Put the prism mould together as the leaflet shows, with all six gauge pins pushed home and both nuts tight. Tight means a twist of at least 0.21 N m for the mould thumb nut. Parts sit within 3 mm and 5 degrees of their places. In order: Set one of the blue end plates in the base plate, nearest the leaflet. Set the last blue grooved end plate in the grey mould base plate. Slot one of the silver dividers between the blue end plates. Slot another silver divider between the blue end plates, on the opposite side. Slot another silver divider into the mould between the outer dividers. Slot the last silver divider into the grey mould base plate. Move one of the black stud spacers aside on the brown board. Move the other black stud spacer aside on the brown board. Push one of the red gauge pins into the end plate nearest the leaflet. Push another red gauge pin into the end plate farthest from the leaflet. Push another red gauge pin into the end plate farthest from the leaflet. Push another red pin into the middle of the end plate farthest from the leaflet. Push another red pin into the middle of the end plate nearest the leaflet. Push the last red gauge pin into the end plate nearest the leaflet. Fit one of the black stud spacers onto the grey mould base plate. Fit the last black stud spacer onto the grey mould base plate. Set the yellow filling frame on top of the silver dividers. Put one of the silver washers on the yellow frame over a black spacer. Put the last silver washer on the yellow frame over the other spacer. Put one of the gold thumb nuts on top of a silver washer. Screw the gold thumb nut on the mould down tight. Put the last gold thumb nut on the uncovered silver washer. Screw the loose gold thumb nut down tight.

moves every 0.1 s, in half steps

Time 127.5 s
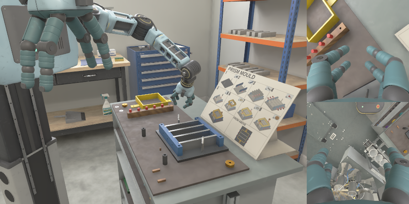C521 R466520340500600500546500589112t519434631i519566631m481566631r481434631e394470314 L529608525487585552593529476032t518524631i519476631m481476631r481523631e484516525

L413500592556440474500
L414502590557442469500
L419506586554448470500
L427510577551454470500
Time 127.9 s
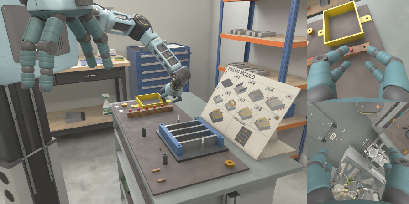C521 R466520340500600500546500589112t519434631i519566631m481566631r481434631e394470314 L515608540480569569598515514032t518524631i519476631m481476631r481523631e481517528

L446518558540466477500
L463526538528478485500
L481524519
L491516506507494497500
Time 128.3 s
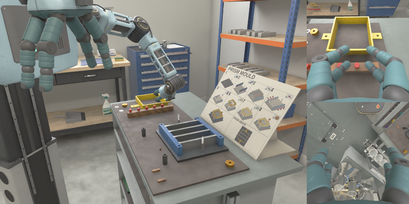C521 R467520340500600500546500589112t519434631i519566631m481566631r481434631e394470314 L508611548475558578595500530032t518524631i519476631m481476631r481523631e481519527

hold
hold
hold
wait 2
L499512497t500497499i500504499m500503499r500497499
